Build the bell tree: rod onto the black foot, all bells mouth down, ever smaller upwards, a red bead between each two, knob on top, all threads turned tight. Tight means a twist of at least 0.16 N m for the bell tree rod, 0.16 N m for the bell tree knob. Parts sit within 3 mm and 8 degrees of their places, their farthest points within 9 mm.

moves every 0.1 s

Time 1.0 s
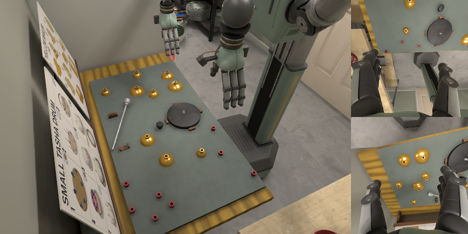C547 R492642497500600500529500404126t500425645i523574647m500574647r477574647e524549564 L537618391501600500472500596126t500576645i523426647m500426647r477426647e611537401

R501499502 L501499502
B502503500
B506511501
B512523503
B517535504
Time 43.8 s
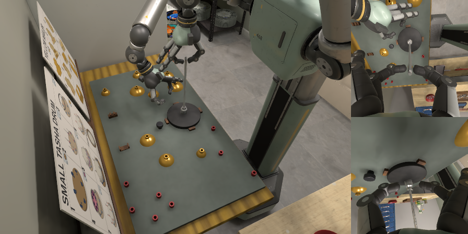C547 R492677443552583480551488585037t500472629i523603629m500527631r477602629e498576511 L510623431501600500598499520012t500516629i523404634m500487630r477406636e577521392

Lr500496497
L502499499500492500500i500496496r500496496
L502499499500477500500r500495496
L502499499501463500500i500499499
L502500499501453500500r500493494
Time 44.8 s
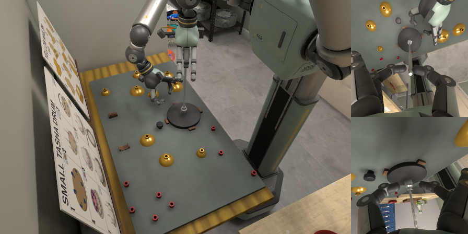C547 R492677443552583480551489585037t500472629i523603629m500527631r477602629e498576511 L510623430501600500494500600011t500516629i523399631m500487630r477398629e569527382

L502499500500446500500e490510494
L502500500500447500500
L502500500500445500500
L502500500500445500500
L501499500500446500500
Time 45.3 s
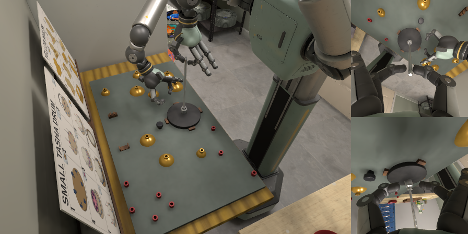C547 R492677443552583480551488585037t500472629i523603629m500527631r477602629e498576511 L511623430500600500412500547011t500516629i523399631m500487630r477397629e564533377

L501499500500447500500e491510497
L501500500500446500500
L502500500500445500500e496503501
L502499500500445500500e498501502
L502499501500447500500e499500503
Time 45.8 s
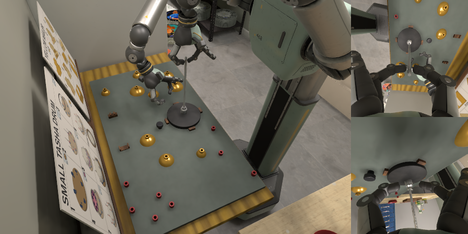C547 R492677443552583480551489585037t500472629i523603629m500527631r477602629e498576511 L510623431501600500414500449011t500516629i523399630m500487630r477397629e562536376

L501499500500446500500e500500502
L501499500500446500500e500499502
L501500500500445500500e499501501
L501500499500445500500e498501500
L501499499500446500500e498502500
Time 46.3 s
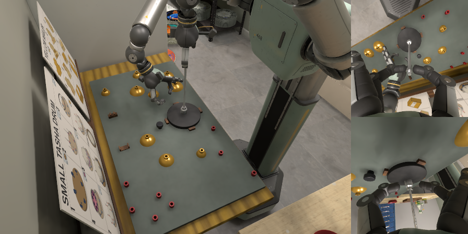C547 R492677443552583480551488585037t500472629i523603629m500527631r477602629e498576511 L510623431501600500499500400011t500516629i523399630m500487630r477397629e562536377

L501499499500446500500e499501500
L502500500501446500500e499502500
L502499500500445500500e499501499
L501499499500447500500e498501500
L501499499500450501500t500496500m500503501e499500500
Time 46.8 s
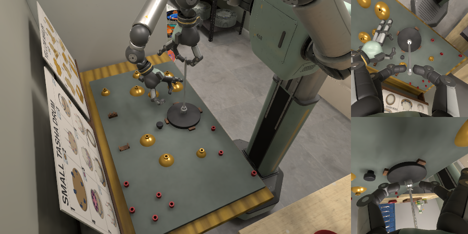C547 R492677443552583480551488585037t500472629i523603629m500527631r477602629e498576511 L510623431501600500584499445011t500515629i523399630m500487630r477397629e561536377

L501500499500455500500t500495500m500504501
L502499499500469500500t500495500m500505500
L502499500500486500500t500501500m500505500
Lt500498498i500499499m500504497r500500501
Lt500493495i500501501m500512492r500504503
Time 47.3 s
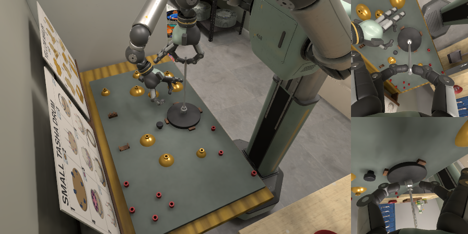C547 R492677443552583480551488585037t500472629i523603629m500527631r477602629e498576511 L510623431501600500598499480004t500513629i523399631m500491631r477397628e560537376

Lt500487491i500504504m500519486r500506505
Lt500486491i500507506m500521485r500509507
L502499500500508501500t500486491i500508506r500506505
L502499500500523500500r500503502e505495504
L502499500500538500500i500506504m500522485r500501501
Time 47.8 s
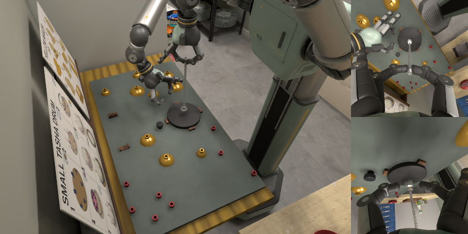C547 R492677443552583480551488585037t500472629i523603629m500527631r477602629e498576511 L510623431501600500590500457002t500511628i523408638m500491630r477410639e562536376

L502499500500548500500i500506504r500501501
L502499500500553500500i500506504m500522484r500503502e507489509
L502499500500555500500i500505503r500502501
L503499500500555500500
L503499500499555500500e508490512
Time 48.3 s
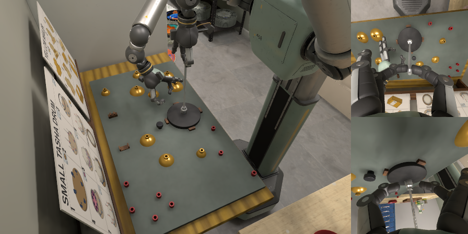C547 R492677443552583480551488585037t500472629i523603629m500527631r477602629e498576511 L510623431501600501513500401002t500511629i523415642m500491630r477415643e566531379

L503499500499554500500i500502501
L503499499500555500500
L503499499500556500500e509490512
L503499498500555500500i500502501
L503499498500554501500
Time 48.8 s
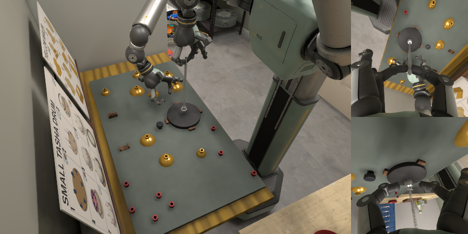C547 R492677443552583480551489585037t500472629i523603629m500527631r477602629e498576511 L510623431501600500422501438002t500511629i523417643m500491630r477416643e571525385

L503499498500555501500
L502499498499555501500e504496509
L502499497499554501500e500500504
L502499497500555500500e499501500
L501499497500555500500e499501500
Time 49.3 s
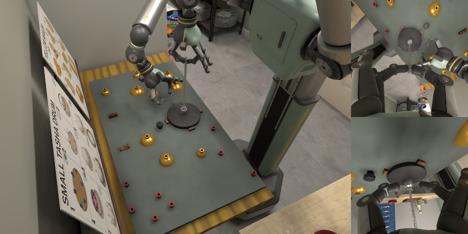C547 R492677443552583480551489585037t500472629i523603629m500527631r477602629e498576511 L511623431502600500406501535002t500511629i523418644m500491630r477416643e574523388

L501499497500554501500e498501499
L501499497500555501500e499501500
L500499497500555501500e499501500
L500499497500553501500e498501499
L500499498500554500500e498501500
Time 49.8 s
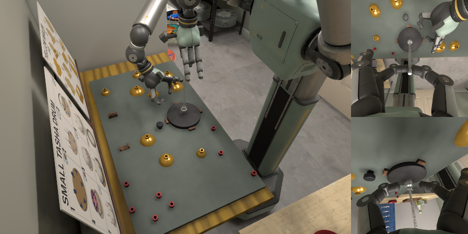C547 R492677443552583480551489585037t500472629i523603629m500527631r477602629e498576511 L511623431501600500482501598002t500511629i523418644m500491630r477416643e574523388

L500499498500555500500e498501501
L500499498501554500500e498501499
L500499499501554500500e497503497
L500499499500555501500
L500499499500554501500
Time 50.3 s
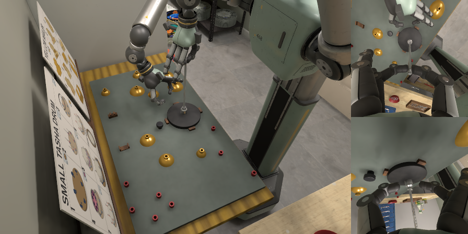C547 R492677443552583480551488585037t500472629i523603629m500527631r477602629e498576511 L510623430500600499575500566002t500511629i523418644m500491630r477416643e575522389

L500499500500550500500
L500499500500544499500
L500499500501531500500t500493496i500501500m500512493r500498499
L501499500501514500500t500501500i500499500m500501500r500499500
Li500499500m500499500
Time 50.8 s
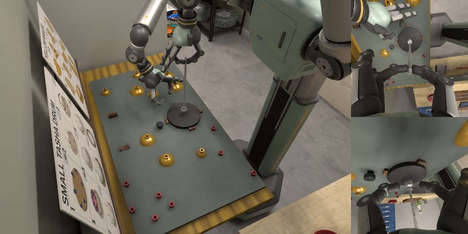C547 R492677443552583480551488585037t500472629i523603629m500527631r477602629e498576511 L510623430501600500599499516004t500512629i523417643m500491631r477416643e578520393

hold
Lt500501499i500501500m500499499r500501500
Li500500499m500499500r500499500
Lt500503500i500497498m500496500r500498499
Lt500503500i500496498r500499500
L501499499500490500500t500503500r500498499
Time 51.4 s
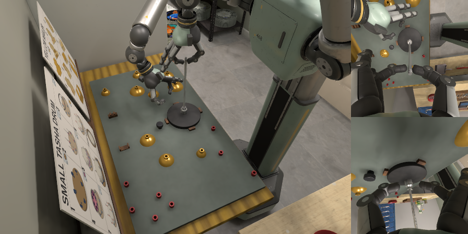C547 R492677443552583480551488585037t500472629i523603629m500527631r477602629e498576511 L510623430501600500599499516010t500515629i523415642m500487631r477414642e578520393

L501500499500475500500t500501500i500494496m500499500r500494496
L502500499500461500500i500490493r500492495
L502499499500451500500i500489492r500488491
L502499499500447500500i500489492r500492493
L502499499500446500500i500492494r500494495
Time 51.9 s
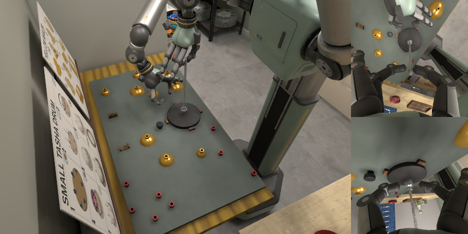C547 R492677443552583480551488585037t500472629i523603629m500527631r477602629e498576511 L510623430501600500561499579013t500516629i523403634m500486631r477404635e574523388

L502500500500447500500i500495496r500494495
L502500500500446500500i500498498
L502499500500445500500r500497497
L502499500500446500500i500499499
L502499500500446500500i500497497r500499499
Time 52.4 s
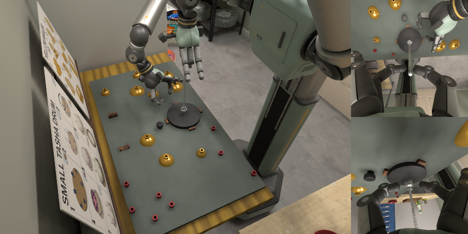C547 R492677443552583480551488585037t500472629i523603629m500527631r477602629e498576511 L510623430501600500465500594013t500516629i523400632m500486631r477400631e568529381

L502500500500446500500r500496496
L502500500500445500500r500496496
L502500500500446500500e490509496
L501499500500446500500r500498498
L501499501500446500500
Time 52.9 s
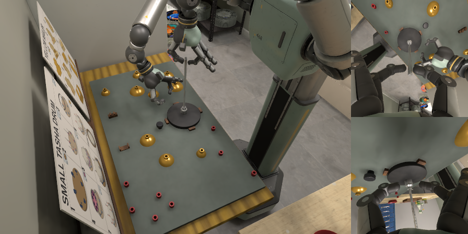C547 R492677443552583480551489585037t500472629i523603629m500527631r477602629e498576511 L510623431500600500402500519013t500516629i523399631m500486631r477400632e563534377

L501500500500446500500e495506500
L501500500500445499500e497503502
L502499500500446500500e499500503
L502499500500445500500e498502501
L502499500500446500500e499501502
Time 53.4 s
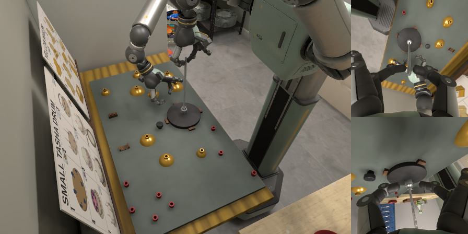C547 R492677443552583480551489585037t500472629i523603629m500527631r477602629e498576511 L510623431501600500433500426013t500516629i523399631m500486631r477401632e562536376

L501499500500447500500e497502501
L501499500500447500500e499500501
L501500499500446500500e498502500
L501500499500446500500e499501501
L501499499500445500500e499501500
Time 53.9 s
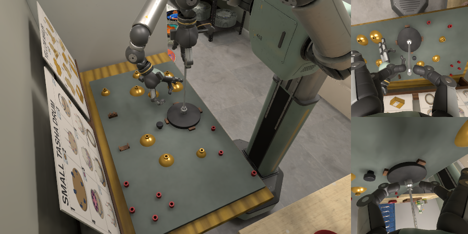C547 R492677443552583480551488585037t500472629i523603629m500527631r477602629e498576511 L510624431501600500528499404013t500516629i523399631m500486631r477401632e561536377

L501499500500446500500e500500501
L501499500500444500500i500498498e498502500
L501499499500450500500t500496500m500504500e497503498
L501499499500457501500t500495500m500505500
L502500499500471501500m500505500
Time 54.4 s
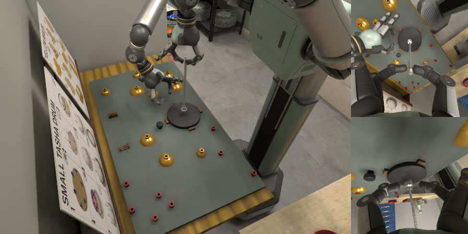C547 R492677443552583480551489585037t500472629i523603629m500527631r477602629e498576511 L510623431501600500594499466008t500514629i523400632m500489631r477401632e560537376

L502500499500487500500t500501500m500505500
Lm500505500
Lt500497498i500498498m500506496
Lt500490494i500501500m500513490r500501500
Lt500485491i500504503m500519485r500503503
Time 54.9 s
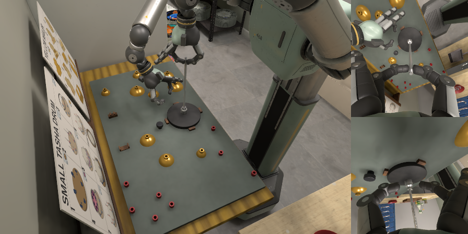C547 R492677443552583480551488585037t500472629i523603629m500527631r477602629e498576511 L510624430501600500597499477003t500513628i523402633m500493630r477401633e560538376

L502499500500510500500t500486491i500505504m500519485r500505504
L502499501500525500500t500485491i500504503m500521485r500505504e504495504
L502499501500539500500i500503502r500505504
L502499501500549500500r500504503e508490507
L502499500500554500500i500501500m500522484r500503502
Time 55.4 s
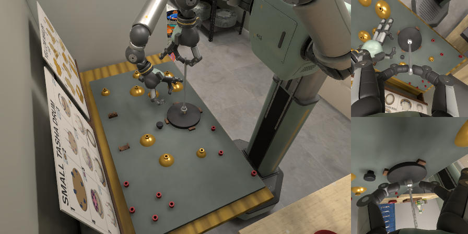C547 R492677443552583480551488585037t500472629i523603629m500527631r477602629e498576511 L510624431501600500572499431002t500512629i523412641m500492630r477409639e562535377

L502499500500555500500
L502499500500555500500e508490510
L503499499500555500500r500502501
L503499499500555500500
L502499499499554500500i500496497m500522483r500503501e508490512
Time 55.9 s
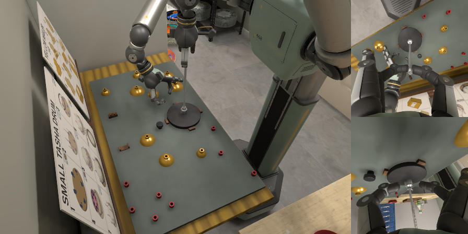C547 R492677443552583480551489585037t500472629i523603629m500527631r477602629e498576511 L510624431501600501479501402002t500512629i523416643m500492631r477412641e567529381

L502499498499555501500r500503502
L502499498500554501500r500504502e509490512
L502499498500554500500r500505502
L502499497500555500500r500502501
L501499497500555501500r500503501e505496508
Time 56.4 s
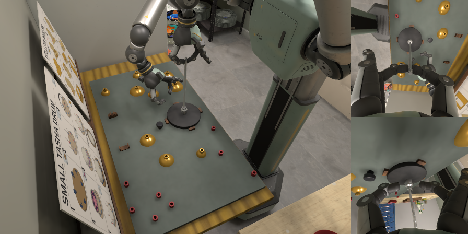C547 R492677443552583480551489585037t500472629i523603629m500527631r477602629e498576511 L510624431502600500405502469002t500512629i523417643m500492631r477418643e573524388

L501499497500554501500r500504502e501499503
L500499497500554501500e500500502
L500500497500554501500e499501500
L499499497500553501500e498502499
L499499497500555501500e498501499
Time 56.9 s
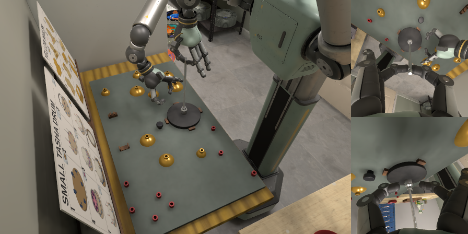C547 R492677443552583480551489585037t500472629i523603629m500527631r477602629e498576511 L511624431501600500424501565002t500512629i523417643m500492631r477422645e574523389

L499500498500555501500e498501499
L498500498500555501500e498501499
L498499498501554500500e498501500
L498499499501555500500e498502499
L498500499500554501500e496503498
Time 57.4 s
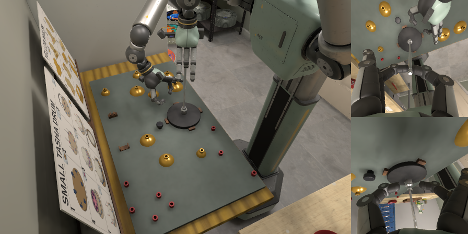C547 R492677443552583480551489585037t500472629i523603629m500527631r477602629e498576511 L511624430501600500517500599002t500512629i523417643m500492631r477422645e574523389

L498500500500554501500
L498500500501554500500
L499500501501555500500
L499499501500551500500
L499499501500543500500t500487491i500495497m500521484
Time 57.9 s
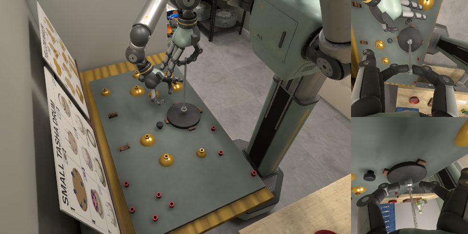C547 R492677443552583480551488585037t500472629i523603629m500527631r477602629e498576511 L510624430501600500592499539002t500512629i523417643m500492631r477422645e577520393

L500500501500529500500t500494496i500497499m500511493
Lt500500499i500501500m500501500
L500499501t500501500i500502501m500499500
hold
Lt500501500i500499500m500499500
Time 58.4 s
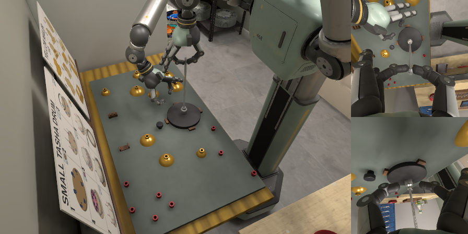C547 R492677443552583480551488585037t500472629i523603629m500527631r477602629e498576511 L510624430501600500599499514006t500514629i523416643m500491631r477422645e578520395

Li500498499m500498500r500497499
Lt500504500i500498499m500494500r500496498
Li500498499m500495500r500496498
Lt500502500i500498499m500499500
Lt500503500i500495497m500497500r500494497
Lt500505500i500490493m500495500r500488492
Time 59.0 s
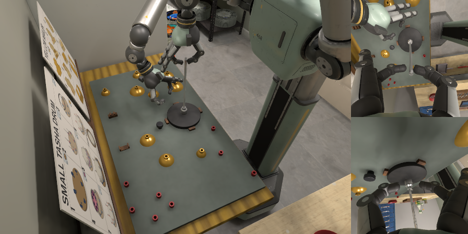C547 R492677443552583480551488585037t500472629i523603629m500527631r477602629e498576511 L510624431501600500599499514013t500517629i523413641m500486631r477417643e578520395

Li500492494m500494500r500487492
Lt500503500i500495496r500488491
L502496500501498500500i500492493r500490493
L502490500501496500500i500492493
L502479499500492500500r500494494
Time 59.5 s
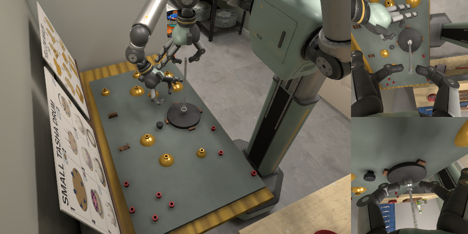C547 R492677443552583480551488585037t500472629i523603629m500527631r477602629e498576511 L510622431501600500598499517023t500521629i523401632m500481631r477402633e579519395

L502470498500488500500r500496496
L502472493500486500500i500498499r500496496
R502499499 L501480486500487500500r500498498
R504501497500498500500 L501490473499485499500
R508503494500496500500 L500498460498483499500
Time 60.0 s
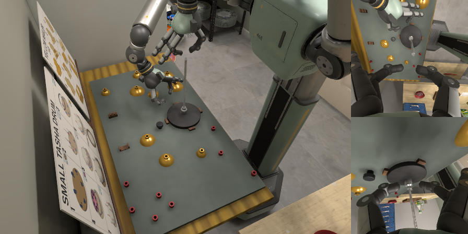C547 R492677443553583480550489586037t500472629i523603629m500527631r477602629e498576510 L509610424501600500591499542024t500522629i523397629m500480631r477402633e584517392

R515508489501493500500 L500502453498482499500r500498498
R522511484501489501500 L500503454498482499500e495506480
R526513482500487501500 L499504459499481498500r500495496e491509480
R527512482500486500500 L497505465499481498500e487510483
R524509487500487500500 L495506473499481498500e484512486
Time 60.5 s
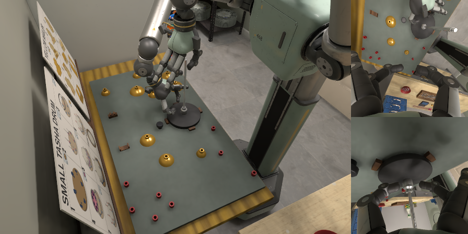C547 R503683434555583492531488594037t500472629i523603629m500527631r477602629e499578497 L508613401505600498571498571024t500522629i523397629m500480631r477401632e582520381

R519506492500489500500 L494508481499481497500e482513490
R515503496500492500500 L493509485500481497500r500498498
R510501498499495500500t500501500m500499500 L492509487500482497500
R506501499500497500500t500505500m500495500 L492510486500481497500
R503500500t500508500m500492500 L492510487500481497500r500497498
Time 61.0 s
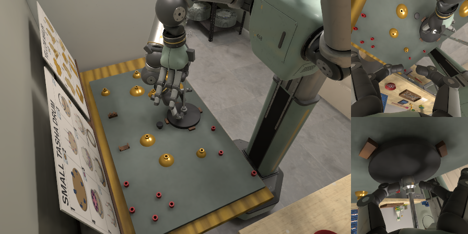C547 R510685432556583500518488598035t500473629i523603629m500525631r477602629e500578490 L503618392511599501541495591024t500522629i523397629m500480631r477399631e574526376

Rt500511500m500490500 L492510486500481497500e481518490
R501499501500501500500t500500499m500498499 L493509486500481497500r500498498e480520487
Rt500503497i500496503m500493496r500497503 L493509486500481497500e481521488
Rt500508494i500494505m500484490r500494505 L493510487500481498500
R501499501500501500500t500513492i500494505m500478486r500494505 L493510488500482498500
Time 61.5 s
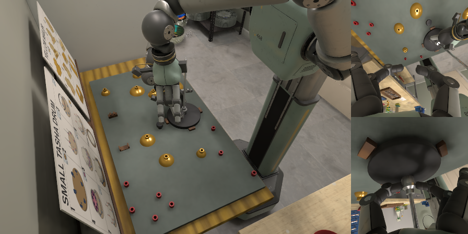C547 R510685432556583500519488597023t500478628i523600631m500518629r477600631e500578490 L498623385515599506506493600024t500522629i523397629m500480631r477397629e565535370

R501499500500504500500i500494505m500480488r500494505 L493509487500482497500
R501499501500508500500t500516492i500494505m500478487r500494505 L492509487501481497500
R501498501500512500500i500493505r500494505 L492510487501481497500
R501499501500515500500i500493504r500494504 L493510487500481497500
R501499501500517500500i500493504m500477487 L493509487500481497500
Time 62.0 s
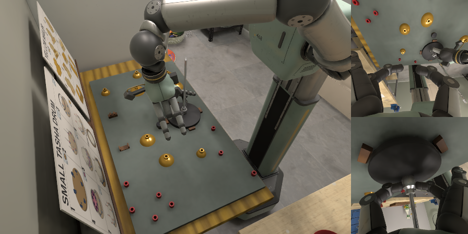C547 R510685431555583489535488593022t500479629i523590639m500518629r477591639e498581500 L493629377518598513470493595024t500522629i523397629m500480631r477397629e559543367

R502499502500518500500i500493504r500497502 L493509487500482498500
R502499502501519500500i500493504r500496502 L493510486500481498500
R502499501501519500500i500493504 L493510486500481497500
R502499501501519500500 L493510486500481497500
R502499501500519500500i500496502r500496502 L493509487500481497500
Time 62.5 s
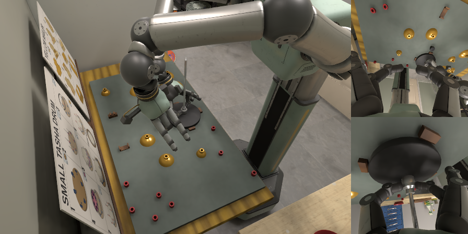C547 R510685431548583471565488575022t500478629i523580644m500518630r477585642e497587517 L488635370518597519438496579024t500522629i523397629m500480631r477397629e554551365

R502499501500519500500r500495502 L493509486501481497500
R502499501500518500500 L494510486501481498500
R502499501501518499500r500496502 L495511486501481498500
R502499501501518499500 L496511486501481498500e495516494
R502499501500519500500 L496511487501481499500e497514492
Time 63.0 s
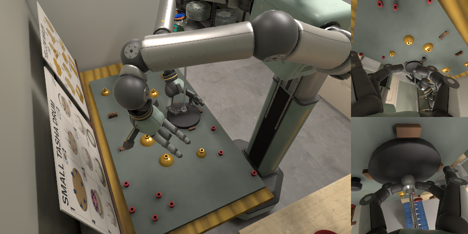C547 R510685431535583457587488548022t500478629i523578645m500518630r477580644e499592530 L484640362514595527414499551024t500522629i523397629m500480631r477397629e550560363

R502499501500519500500 L496511487502481499500e499516489
R502499501500519500500 L497511486503481500500e499518487
R502499501500518499500 L498512486503481500500
R502500500501518499500 L499513487502481500500
R502500500501519500500 L499513487503481501500
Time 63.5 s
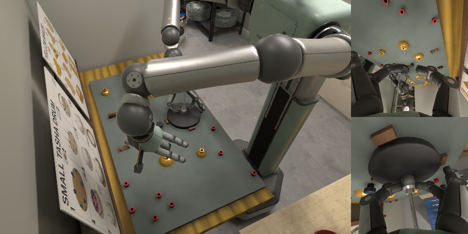C547 R510685431518583447598488514022t500478629i523578645m500518630r477579645e501595539 L481647355505594534401499517024t500522629i523397629m500480631r477397629e552568353

R502499500500519500500e502501505 L499512487503481501500
R502499500500519499500 L500513487503481501500
R502500500500518499500 L499513488503482501500
R502499500500518500500 L499512487503481501500
R502499500500518500500 L499512488503481501500
